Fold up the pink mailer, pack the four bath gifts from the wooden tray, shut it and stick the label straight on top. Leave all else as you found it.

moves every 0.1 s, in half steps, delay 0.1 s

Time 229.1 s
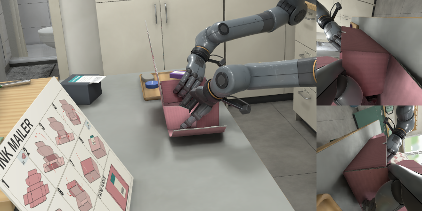C520 R515629623439579490506491401005t517536622i524557624m506559624r486561621e619576687 L513630566433574496505500400001t511477624i523464617m506456619r487454619e611567492

R501516501498498507500t503525489i499487495m500493497r500496499
R500516503498498504500t503528487i499486493m500492496r500495498
R499514501499496501500t504528487i499485494
R499512501500496500500
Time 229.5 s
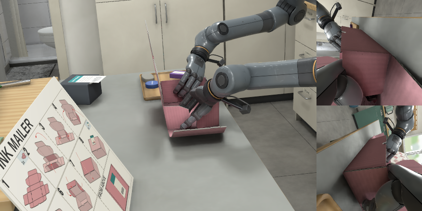C520 R515629623440580489506491401003t517537622i524556623m506558624r486560621e619575688 L513630566433574496505500400001t511478624i523464617m506456619r487454619e611567492

R499512501500498500500m500492497
R499510501499498499500
Ri499485493r500497499
hold
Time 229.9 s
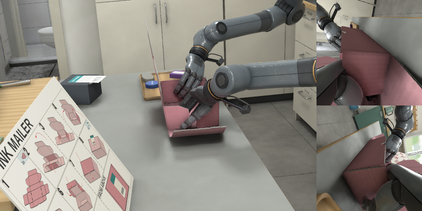C520 R515629623442581489507491401003t517537622i524556624m506558624r486559620e617575688 L513630566433574496505500400001t511478624i523465617m506456619r487454619e611567492

hold
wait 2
R499512501500500503500
R499512501500500506500
R500512503498500507500
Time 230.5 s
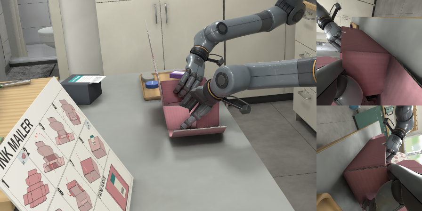C520 R515629623441580489507491401003t517537622i524556624m506558624r486560621e618575688 L513630566433574496505500400001t511478624i523465617m506456619r487454619e611567492

R500514503498500507500
R501514501498498510500
R501514501500498511500
R501516501498498513500e517502495
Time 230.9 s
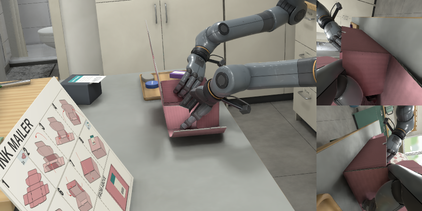C520 R515629623439578489506491401003t517537622i524556624m506558624r486560621e619575688 L513630566433574496505500400001t511478624i523465617m506456619r487454619e611567492

R501518501498498513500e517500498
hold
R500518503
hold
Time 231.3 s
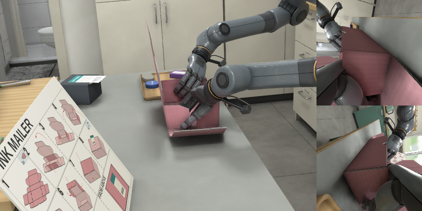C520 R515629623438577490506491401003t517537622i524556624m506558624r486560621e620576687 L513630566432573496505500400001t511478624i523465617m506456619r487454619e612567492

R500518503498498513500
hold
hold
Rt503526489i499487495m500493497
Rt502519493i499491497m500495498r500497499
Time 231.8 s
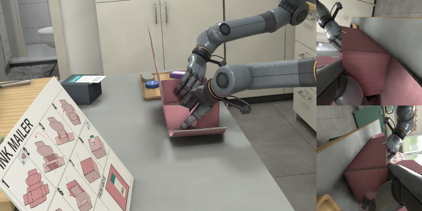C520 R515629623437577490506491401004t517537622i524556624m506558624r486560621e620576687 L513630566432574496505500400001t511478624i523465617m506456619r487454619e612567492

Rt501514495i500494497m500496498r500498499
Rt501511497i500495498m500497499
R500520503t501508498i500497499m500498499
Rt501507498i500497499r500499500
Rt500506498i500498499m500498499
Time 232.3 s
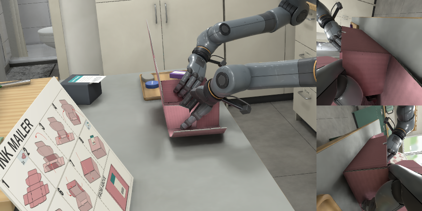C520 R515629623437577490506491401005t517536623i524557624m506559624r486560621e620576687 L513630566432574496505500400001t511478624i523465617m506456619r487454619e611567492

Rt500505498m500499499
Rt500504499i500499500
hold
Rt500504499
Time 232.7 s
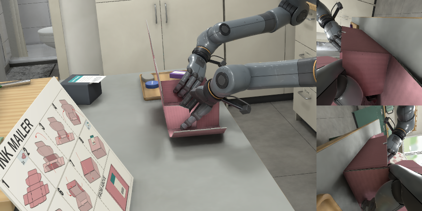C520 R515629623437577490506491401006t518535623i524558624m506559624r486561621e620576687 L513630566433574496505500400001t511478624i523464617m506456619r487454619e611567492

Rt500503499
Rm500499500
hold
hold
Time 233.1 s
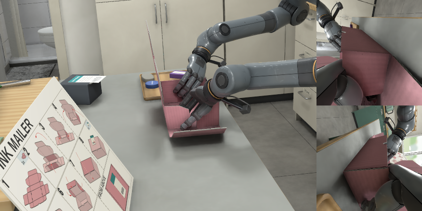C520 R515629623436576489506491401007t518535623i524558624m506559624r486561621e620576687 L513630566433574496505500400001t511478624i523464617m506456619r487454619e611567492

Rt499503499
Ri500499500
R503520503t500501500r500499500
Rt500499500i500501500m500501500r500501500
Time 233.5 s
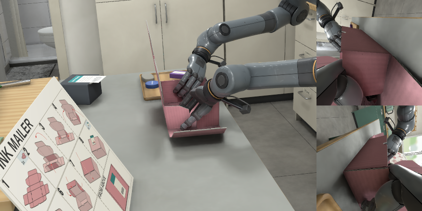C520 R515629623436576489506491401007t518535623i524558624m506559624r486561621e620576687 L513630566433574496505500400001t511477624i523464617m506456619r487454619e611567492

Rm500502500r500502500
Rt500498500i500503500m500503500r500503500
Rt500498500i500503500m500503500r500503500
Rt500494500i501507500m500506500r500505500
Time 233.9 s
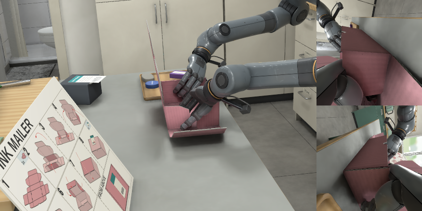C520 R515629622436576489506491401011t518533623i525560624m506561624r486563621e620576687 L513630566433574496505500400001t511477624i523464617m506456619r487454619e611567492

hold
Rt499496500i500505500
hold
Rt499499500
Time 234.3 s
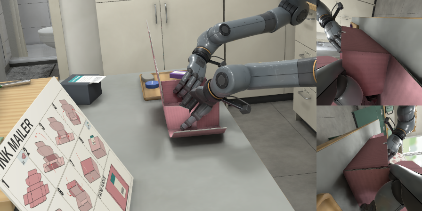C520 R515629622436576489506491401022t517528623i525566624m506567624r486567621e621576687 L513630566433574496505500400001t511477624i523464617m506456619r487454619e611567492

hold
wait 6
R503516503501498504500t500496500i500504500m500504500r500504500
R503512503501498501500
R501508501499498501500
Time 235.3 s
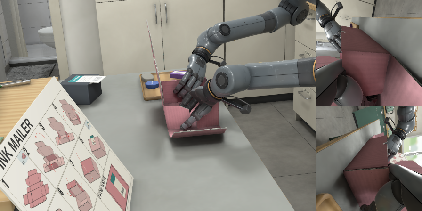C520 R515629623437577489506491401026t517525623i525568624m506569624r485569621e620576687 L513630566433574496505500400001t511477624i523464617m506456619r487454619e611567492

R500504503499498501500
R500498503500498500500
R499494501500498497500
R497490500500498497500
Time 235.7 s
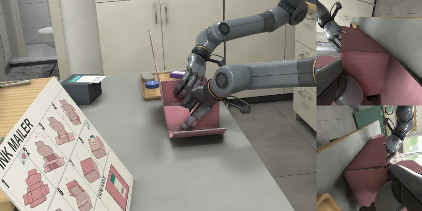C520 R515628623439578489507491401031t517523623i526570624m506571625r485571621e620575687 L513630566433574496505500400001t511477624i523464617m506456619r487454619e611567492

R497490500500498497500
R497494500500498497500
hold
hold
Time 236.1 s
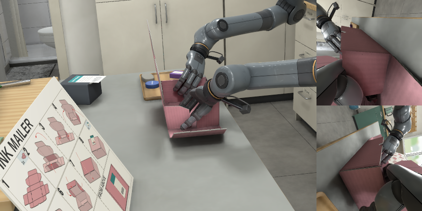C520 R515626623440579488508491401031t517523623i526570624m506571625r485571621e619575688 L513630566433574497505500400001t512477624i523464617m506456619r487454619e611567492

hold
hold
hold
R500502497
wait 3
R501480499503500492500t500504500i500496500m500495500r500495500
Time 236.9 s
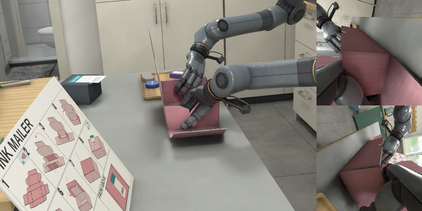C520 R515627623440579488508491401031t517523623i526570624m506571625r485571621e618575688 L513630566433574497505500400001t512477624i523464617m506456619r487454619e611567492

R503458497506498480500
R504442496509498475500t500500501i500501500m500501500e464498506
R503440492512498469500t501507499i500497499m500499499e453498503
R501446472511498465500t500500501i500498500m500499500e428500490
